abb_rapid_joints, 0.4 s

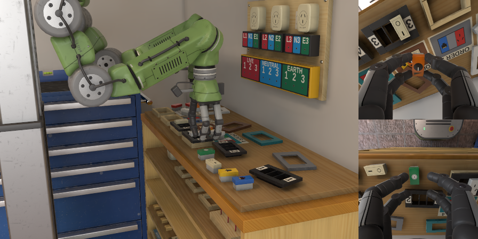R joints -1 -30 37 107 117 152 26, 349 -190 84, 0 1 -100, -3 100 1, 32, tips 18 -24 147, 18 24 147, -18 24 146, -18 -24 146. L joints -19 -10 35 91 110 152 16, 443 101 101, 7 9 -99, 44 89 11, 18, tips 18 17 146, 18 -17 146, -18 -17 146, -18 17 147. Torso joints 823. Base. Camera -22 -1155 391, 29 92 -25, 95 -30 -2
T_ROB_R: MoveAbsJ [-1.3,-29.8,37.4,107.0,117.0,152.0,26.5], vmax, fine, tool0;
T_ROB_R: g_MoveTo 31.6;
T_ROB_R: Set_thumb [18.3,-23.8,146.7];
T_ROB_R: Set_index [18.4,23.8,146.6];
T_ROB_R: Set_middle [-18.4,23.9,146.2];
T_ROB_R: Set_ring [-18.4,-23.9,146.3];
T_ROB_L: MoveAbsJ [-18.9,-10.1,35.5,91.2,110.2,151.6,16.4], vmax, fine, tool0;
T_ROB_L: g_MoveTo 17.6;
T_ROB_L: Set_thumb [18.5,17.0,146.2];
T_ROB_L: Set_index [18.4,-16.5,146.5];
T_ROB_L: Set_middle [-18.4,-16.9,146.5];
T_ROB_L: Set_ring [-18.4,16.6,146.7];
Set_torso [822.5];
Set_base [0.0,0.0,0.0];

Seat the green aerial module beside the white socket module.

T_ROB_R: MoveAbsJ [0.1,-31.6,40.1,105.5,117.7,150.6,26.0], vmax, fine, tool0;
T_ROB_R: g_MoveTo 31.7;
T_ROB_R: Set_thumb [18.3,-23.9,146.7];
T_ROB_R: Set_index [18.4,23.2,146.5];
T_ROB_R: Set_middle [-18.4,24.1,146.1];
T_ROB_R: Set_ring [-18.4,-24.0,146.2];
T_ROB_L: MoveAbsJ [-30.2,-17.4,29.8,104.1,105.7,152.1,49.8], vmax, fine, tool0;
T_ROB_L: g_MoveTo 2.6;
T_ROB_L: Set_thumb [18.5,8.8,143.1];
T_ROB_L: Set_index [18.4,-3.0,141.5];
T_ROB_L: Set_middle [-18.4,-3.2,141.4];
T_ROB_L: Set_ring [-18.4,3.3,141.6];
Set_torso [821.5];
Set_base [0.1,0.0,0.0];
